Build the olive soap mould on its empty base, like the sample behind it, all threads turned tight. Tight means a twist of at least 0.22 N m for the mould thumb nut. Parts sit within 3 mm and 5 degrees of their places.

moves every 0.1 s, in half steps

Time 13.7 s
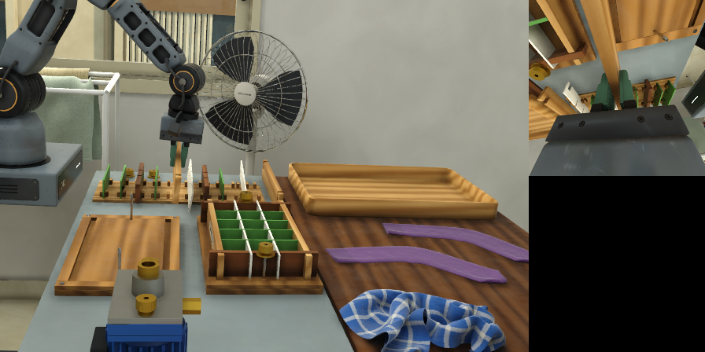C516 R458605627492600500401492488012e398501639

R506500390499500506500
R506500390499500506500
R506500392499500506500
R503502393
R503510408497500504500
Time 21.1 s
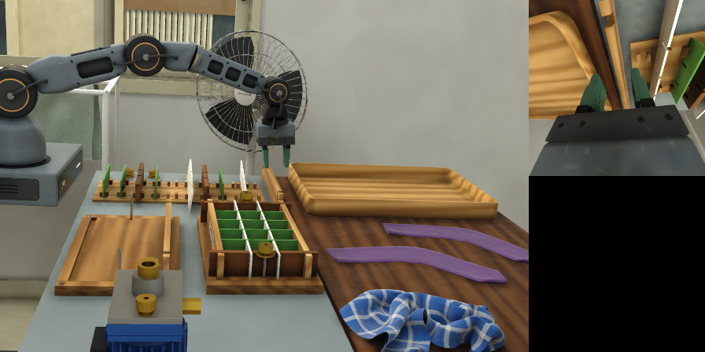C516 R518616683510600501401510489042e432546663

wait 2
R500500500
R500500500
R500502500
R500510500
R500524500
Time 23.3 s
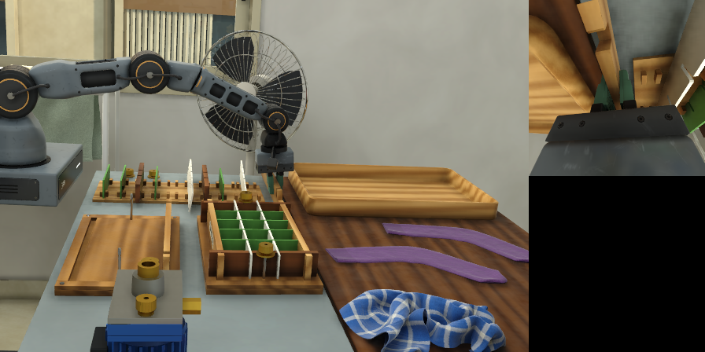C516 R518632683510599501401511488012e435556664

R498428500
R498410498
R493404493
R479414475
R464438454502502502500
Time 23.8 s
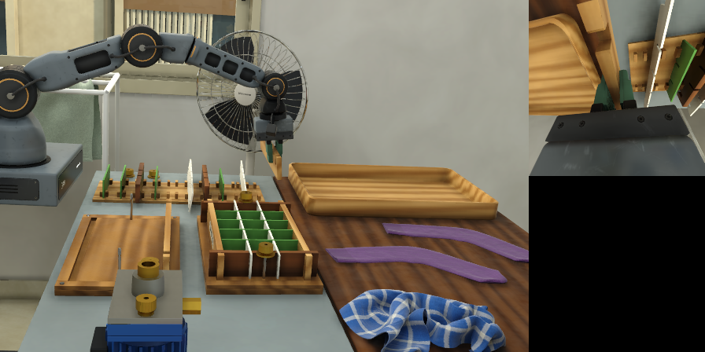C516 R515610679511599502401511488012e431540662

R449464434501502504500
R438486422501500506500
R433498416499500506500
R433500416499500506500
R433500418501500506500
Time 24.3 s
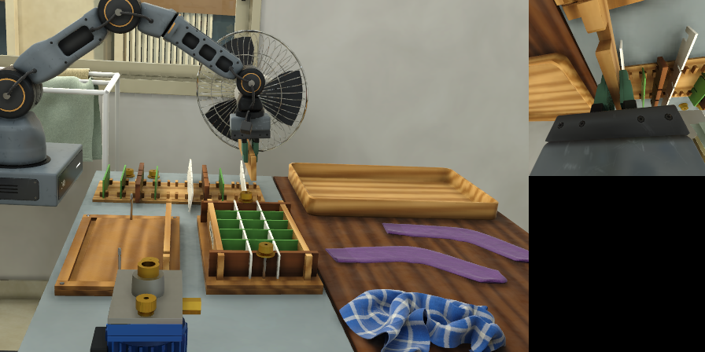C516 R500607660507600501401507488012e421520652

R433500416501500506500
R434500414499500506500
R434500414499500506500
R433500416501500506500
R433500416501500506500
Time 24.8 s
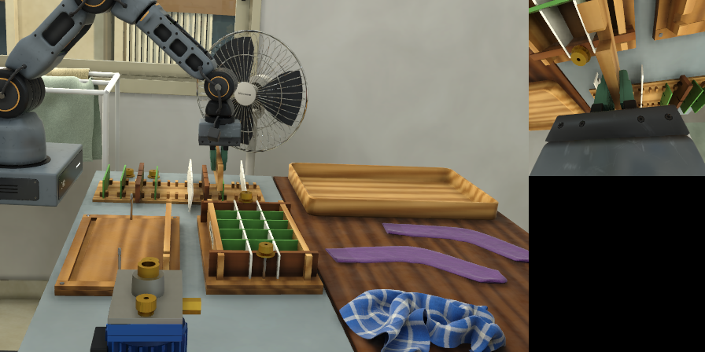C516 R480607634501600502401501488012e410510642

R435500416499500506500
R436500414499500506500
R434500414501500506500
R432500413501500506500
R433498416499500506500
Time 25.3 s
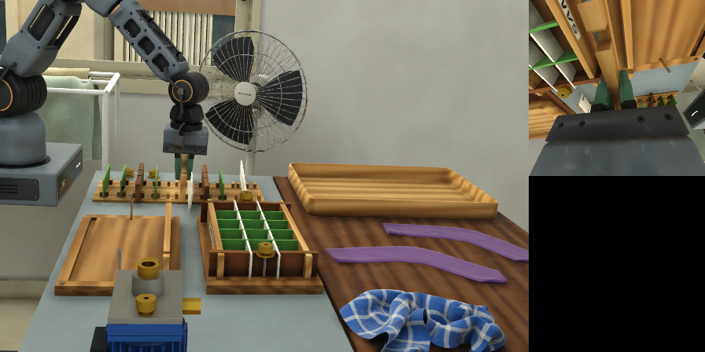C516 R461608611496600501401497488012e401505633

R434500414499500506500
R436500414499500506500
R436500414499500506500
R433498416499500506500
R432498413501500506500
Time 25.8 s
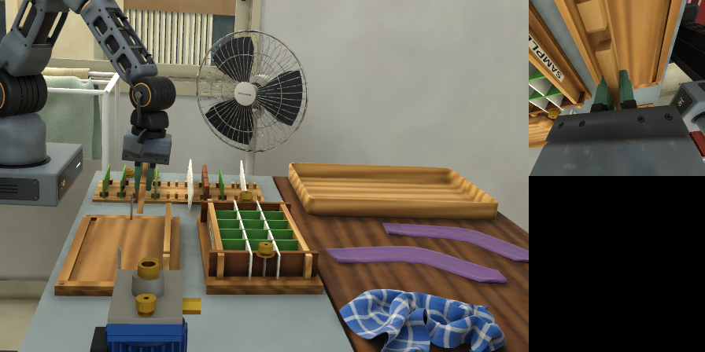C516 R443607588492600500401492487012e394502624

R434500414501502506500
R436500414499502506500
R436500414499500506500
R437502416499500506500
R444510425499500506500
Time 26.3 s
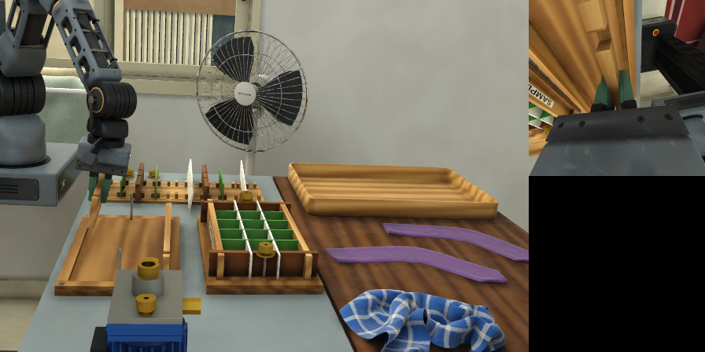C516 R425608566487599500402487488012e389504615

R456524443
R473550464
R488570482500500502500
R499570494
R502560498
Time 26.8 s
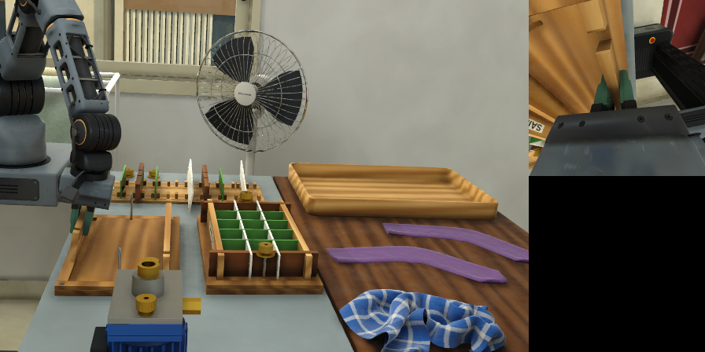C516 R420622559485599500402485488012e392511605

R500542500
R500524500
R500508502502500500500
hold
R502498500
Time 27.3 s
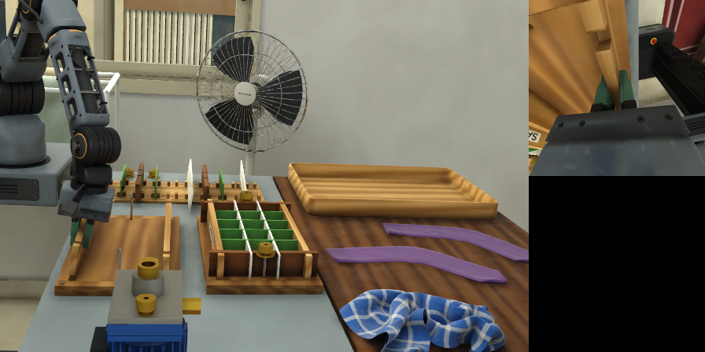C516 R420628559485599500402485488012e394514603

hold
R500500500
R500506502501500506500
R499512504500500512500
R500514502
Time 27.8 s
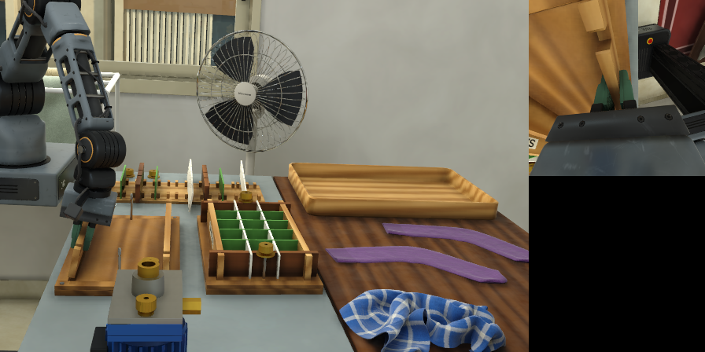C516 R420629559481598500403481488012e396515602

R500512502
R499506496
R501502494
R501502496500500500500
R500504498496500499500
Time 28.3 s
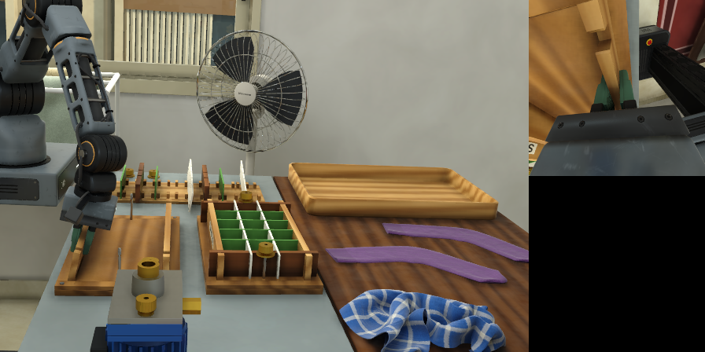C516 R420631559480598499403480488012e396517601

R500504500
R502502500
R506502501
R508504501501500496500
R504502501502500486500
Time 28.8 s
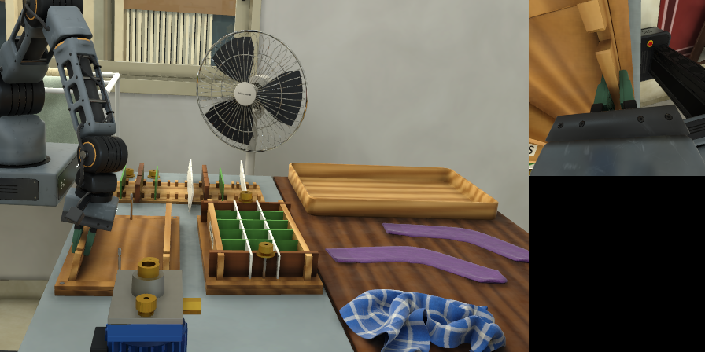C516 R421632559482598498402482488012e397517601

R502502500503500478500
R498504500503500476500
R496504499503500476500
R498504500503500482500
R498506500
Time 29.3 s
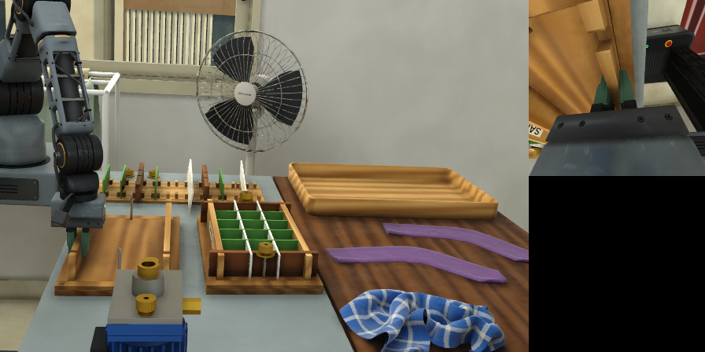C516 R420633559500600500401500488012e392514600

hold
R500504500500500498500
hold
hold
R502502500500500500518
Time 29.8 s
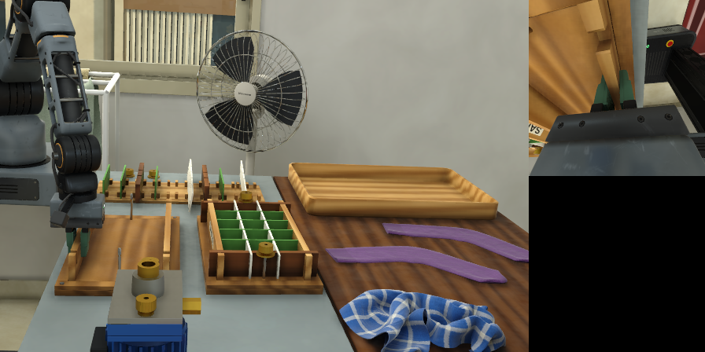C516 R420633559501600500401501488012e391514600

hold
hold
hold
hold
hold
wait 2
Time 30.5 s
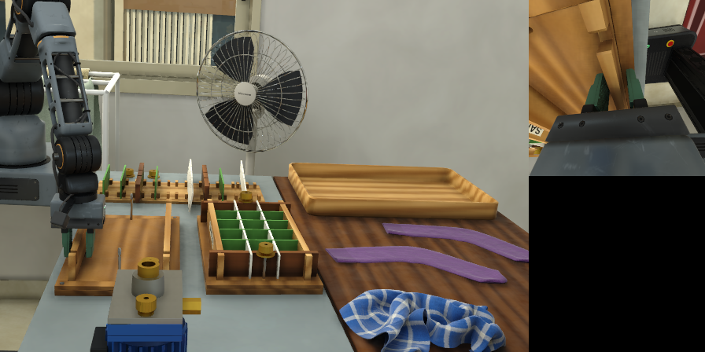C516 R420633559501600500401501488030e391514600

R498488500
R500474502
R500452502
R499436504
R502430514
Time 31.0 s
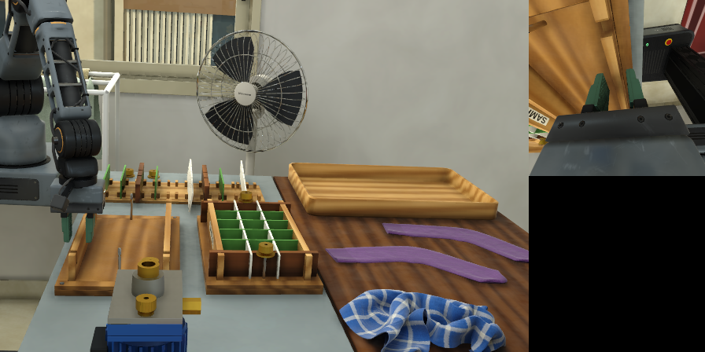C516 R420624559501600500401501488030e388509605

R505436533
R511456562
R516480587
R516494597
R515500603
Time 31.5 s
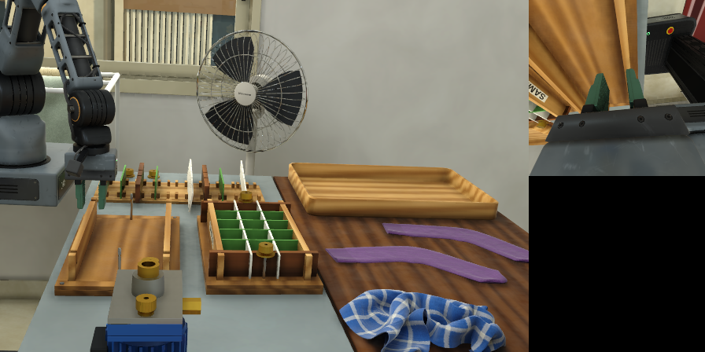C516 R422614574501600500401501488030e384500619

R515500605
R513500605
R511502605
R511502607
R511500605
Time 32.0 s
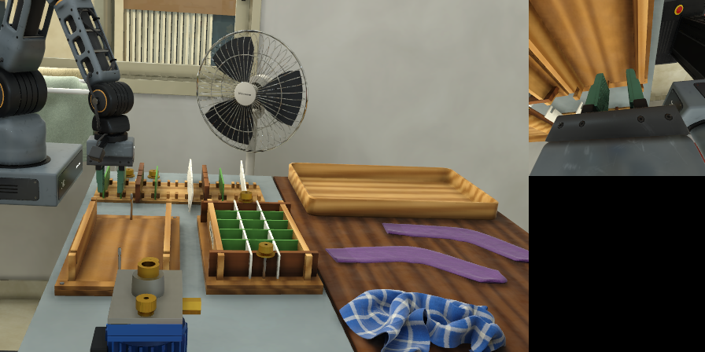C516 R426614606501600500401501488030e382496632

R509500606
R507500608
R507502608
R507502606
R505500606
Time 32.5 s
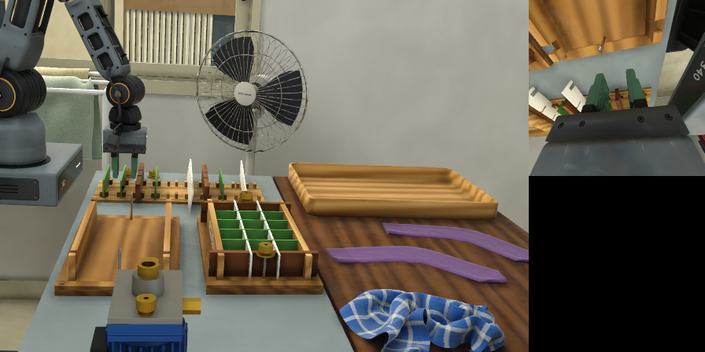C516 R428614634501600500401501488030e380494642

R503500607
R503500607
R501500607
R498500609
R499502603
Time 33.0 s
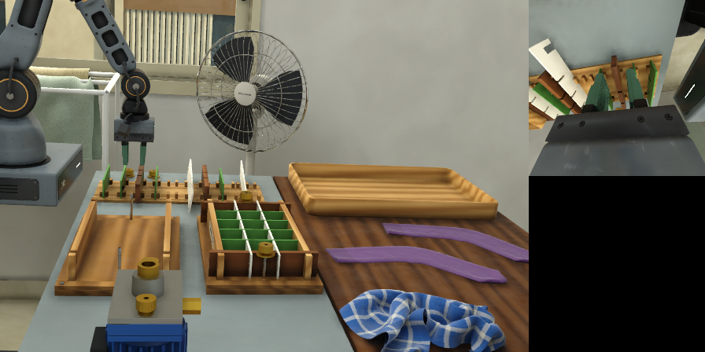C516 R428614660501600500401501488030e380494651

R499504593
R499512577
R500520557
R499522532
R500518514
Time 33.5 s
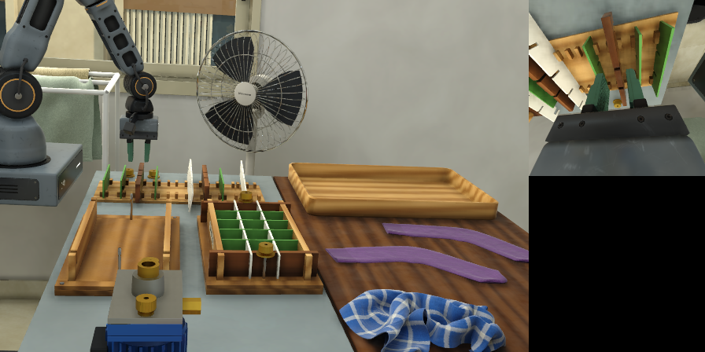C516 R427617681501600500401501488030e385497659

R501510504500500500500
hold
hold
hold
R500508500
